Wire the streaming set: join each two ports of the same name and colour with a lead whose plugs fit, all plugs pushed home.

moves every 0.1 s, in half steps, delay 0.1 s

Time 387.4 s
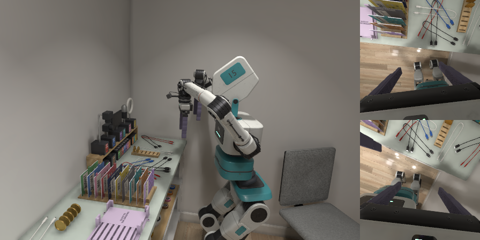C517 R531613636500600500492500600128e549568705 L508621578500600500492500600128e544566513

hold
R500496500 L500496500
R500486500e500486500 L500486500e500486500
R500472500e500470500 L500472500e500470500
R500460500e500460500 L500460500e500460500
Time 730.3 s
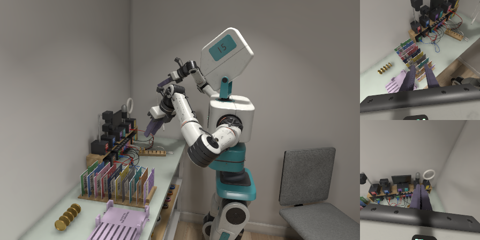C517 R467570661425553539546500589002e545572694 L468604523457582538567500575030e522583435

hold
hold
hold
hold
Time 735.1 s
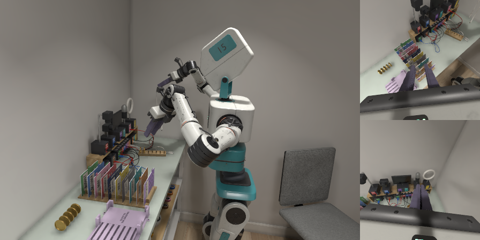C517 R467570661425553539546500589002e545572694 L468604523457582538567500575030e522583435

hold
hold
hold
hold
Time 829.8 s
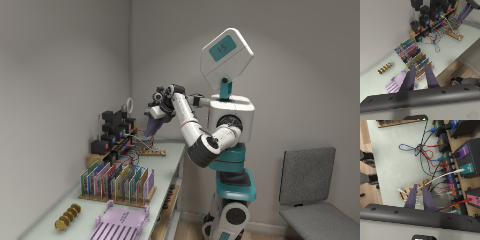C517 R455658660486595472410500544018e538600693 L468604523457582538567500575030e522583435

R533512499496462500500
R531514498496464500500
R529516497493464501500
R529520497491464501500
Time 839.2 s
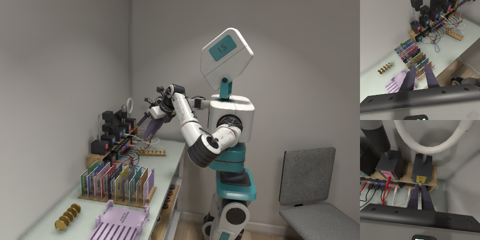C517 R425658714438578510517501599009e540604693 L468604523457582538567500575030e522583435

R488498502e493494497
R486498503501500503500
R483500504
R483500504
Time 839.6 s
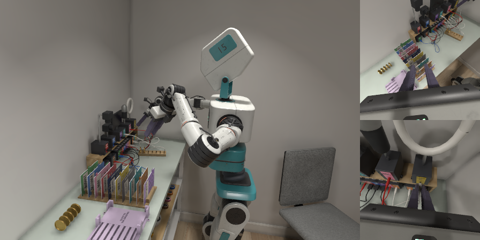C517 R424658714439578510517501599009e539603693 L468604523457582538567500575030e522583435

R500500500501500503500
hold
R498500499
hold
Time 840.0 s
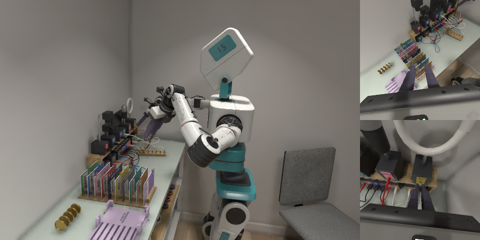C517 R424658714438578510517500599009e540603693 L468604523457582538567500575030e522583435

R498500499500500500500
hold
R496498500
R496498500501500503500
R494496499
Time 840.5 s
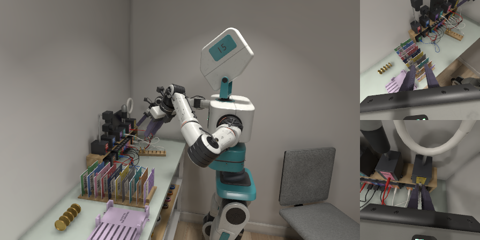C517 R424658714438578510517500599009e539603693 L468604523457582538567500575030e522583435

R492496499
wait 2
R492498499
hold
R492500499
hold
R491502501
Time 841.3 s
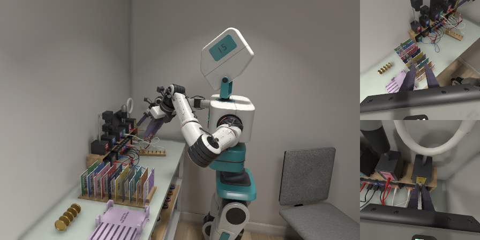C517 R424658714438578511517500599009e539603693 L468604523457582538567500575030e522583435

hold
R492500503
hold
R492498503
hold
R492496503
hold
R491496501
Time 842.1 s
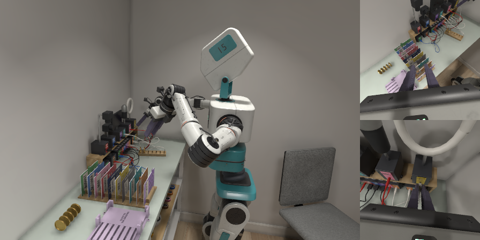C517 R424658714438578510517500599009e539603693 L468604523457582538567500575030e522583435

hold
hold
R491498501
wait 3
R487498501
R484498502
R480498502
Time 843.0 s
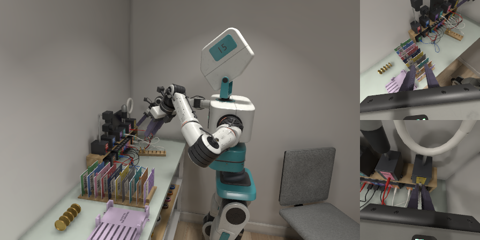C517 R424658714439578510517500599009e539603693 L468604523457582538567500575030e522583435

R479498504
hold
hold
R497504501500500500500
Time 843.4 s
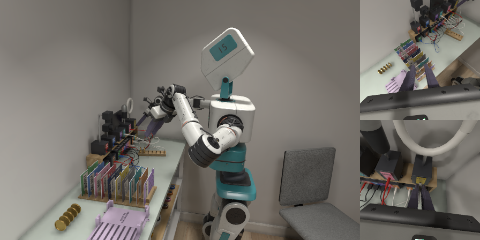C517 R424658714439579510517500599009e538603692 L468604523457582538567500575030e522583435

hold
hold
hold
hold
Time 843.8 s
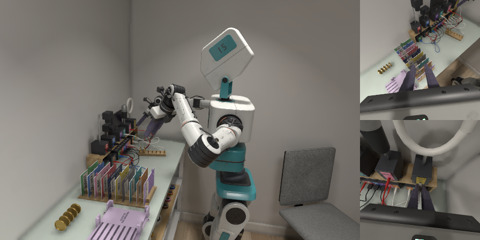C517 R424658714439579510516500599009e538603692 L468604523457582538567500575030e522583435

hold
hold
R493504501
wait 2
R496506500
R494504499
R494502499
R495502502
hold
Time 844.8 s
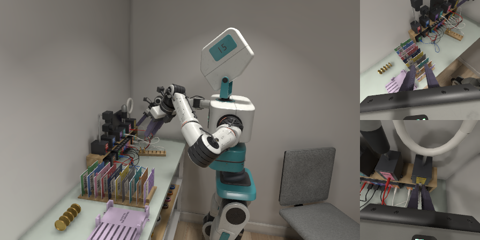C517 R424658714440579510517500599009e538603692 L468604523457582538567500575030e522583435

hold
R494504504
hold
hold
R495508502
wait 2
